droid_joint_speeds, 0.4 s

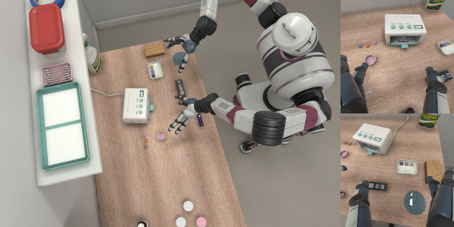R joints 140 63 65 134 55 62 -18, 626 -229 152, 66 11 -74, 17 -99 0, 126, tips 0 -75 145, 23 101 130, 0 74 146, -23 102 129. L joints 154 13 37 116 39 34 26, 688 36 112, 66 -28 -70, -38 -92 0, 126, tips 0 76 145, 23 -103 129, 0 -73 146, -23 -102 129. Torso joints 78. Camera 793 472 1360, -6 -32 -94, -97 23 -2

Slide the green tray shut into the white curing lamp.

done
